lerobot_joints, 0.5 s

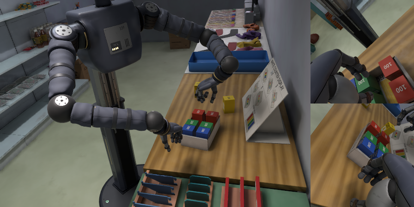R joints 59 33 -89 85 104 -52 -76, 455 -53 130, 5 7 -100, -36 93 5, 39, tips 15 19 124, 21 74 125, 4 74 125, -12 74 122, -21 38 54. L joints 51 46 -64 90 -83 103 64, 412 243 194, -1 0 -100, 92 39 0, 28, tips 15 -25 125, 24 -67 126, 6 -69 126, -10 -40 66, -21 -40 59. Torso joints 869. Base. Camera 1106 -624 825, -68 54 -49, 67 74 -12
{"right_j1.pos": 58.9, "right_j2.pos": 33.4, "right_j3.pos": -88.7, "right_j4.pos": 85.3, "right_j5.pos": 104.0, "right_j6.pos": -51.8, "right_j7.pos": -76.0, "right_grip.pos": 41, "right_thumb_x.pos": 14.9, "right_thumb_y.pos": 19.3, "right_thumb_z.pos": 124.4, "right_index_x.pos": 20.7, "right_index_y.pos": 73.9, "right_index_z.pos": 125.3, "right_middle_x.pos": 4.1, "right_middle_y.pos": 73.5, "right_middle_z.pos": 125.3, "right_ring_x.pos": -11.9, "right_ring_y.pos": 74.0, "right_ring_z.pos": 121.7, "right_little_x.pos": -21.1, "right_little_y.pos": 37.6, "right_little_z.pos": 54.4, "left_j1.pos": 50.6, "left_j2.pos": 45.8, "left_j3.pos": -64.3, "left_j4.pos": 89.8, "left_j5.pos": -83.3, "left_j6.pos": 103.1, "left_j7.pos": 64.5, "left_grip.pos": 29, "left_thumb_x.pos": 15.2, "left_thumb_y.pos": -25.1, "left_thumb_z.pos": 124.8, "left_index_x.pos": 24.3, "left_index_y.pos": -66.7, "left_index_z.pos": 126.0, "left_middle_x.pos": 6.3, "left_middle_y.pos": -69.3, "left_middle_z.pos": 125.6, "left_ring_x.pos": -9.8, "left_ring_y.pos": -40.2, "left_ring_z.pos": 66.1, "left_little_x.pos": -21.2, "left_little_y.pos": -39.6, "left_little_z.pos": 59.4, "t1.pos": 868.9, "forward.pos": 0.0, "left.pos": 0.0, "turn_left.pos": 0.0}

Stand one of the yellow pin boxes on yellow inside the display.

{"right_j1.pos": 58.9, "right_j2.pos": 33.5, "right_j3.pos": -88.6, "right_j4.pos": 85.2, "right_j5.pos": 104.1, "right_j6.pos": -51.9, "right_j7.pos": -76.2, "right_grip.pos": 41, "right_thumb_x.pos": 14.8, "right_thumb_y.pos": 18.7, "right_thumb_z.pos": 124.4, "right_index_x.pos": 20.7, "right_index_y.pos": 74.2, "right_index_z.pos": 125.3, "right_middle_x.pos": 4.2, "right_middle_y.pos": 73.5, "right_middle_z.pos": 125.4, "right_ring_x.pos": -12.0, "right_ring_y.pos": 73.7, "right_ring_z.pos": 121.8, "right_little_x.pos": -21.1, "right_little_y.pos": 37.6, "right_little_z.pos": 54.3, "left_j1.pos": 34.3, "left_j2.pos": 72.7, "left_j3.pos": -57.2, "left_j4.pos": 106.1, "left_j5.pos": -73.2, "left_j6.pos": 81.5, "left_j7.pos": 74.7, "left_grip.pos": 71, "left_thumb_x.pos": 15.3, "left_thumb_y.pos": -5.2, "left_thumb_z.pos": 124.7, "left_index_x.pos": 23.7, "left_index_y.pos": -88.3, "left_index_z.pos": 125.6, "left_middle_x.pos": 6.3, "left_middle_y.pos": -88.3, "left_middle_z.pos": 125.6, "left_ring_x.pos": -9.9, "left_ring_y.pos": -40.2, "left_ring_z.pos": 66.1, "left_little_x.pos": -20.9, "left_little_y.pos": -39.6, "left_little_z.pos": 59.5, "t1.pos": 868.9, "forward.pos": 0.0, "left.pos": 0.0, "turn_left.pos": 0.0}
